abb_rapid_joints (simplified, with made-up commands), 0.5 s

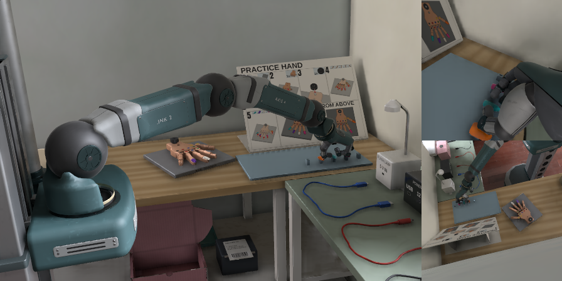R joints -26 77 39 21 38, 783 394 20, 2 42 -91, 100 -5 0, 7, tips 18 31 107, 18 63 107, 6 44 74. Torso joints 568. Base. Camera 125 -933 591, 19 93 -32, 97 -22 -6
MoveAbsJ [-26.3,76.9,38.8,20.6,38.0], v10, fine, tool0;
g_MoveTo 7.5;
Set_thumb [17.7,30.7,107.0];
Set_index [18.0,62.6,107.3];
Set_middle [6.1,43.7,74.1];
Set_torso [567.9];
Set_base [0.0,0.0,0.0];

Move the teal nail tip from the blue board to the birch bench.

MoveAbsJ [-26.4,77.3,38.7,20.5,38.0], v10, fine, tool0;
g_MoveTo 2.3;
Set_thumb [18.1,31.3,106.1];
Set_index [19.1,53.6,107.8];
Set_middle [5.8,44.0,73.8];
